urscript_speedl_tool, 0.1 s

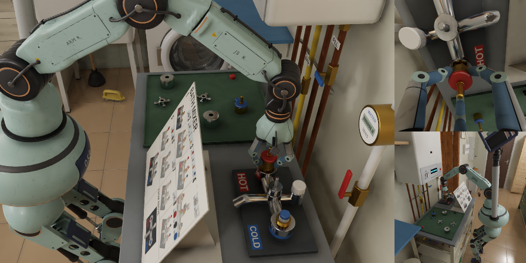R 193 720 700, -1 100 0, -77 -1 64, 38, tips 0 -26 147, 23 13 146, -25 15 146. Base. Camera 827, 0 66 75, 100 0 0

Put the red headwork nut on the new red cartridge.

speedl(in_tool([0.008, -0.001, 0.012, -0.01, -0.02, 2.23]), a=5)
rq_move(213)
set_thumb([0.000, 0.000, 0.000])
set_index([0.000, 0.000, 0.000])
set_middle([0.000, 0.000, 0.000])
set_base([0.000, 0.000, 0.00])
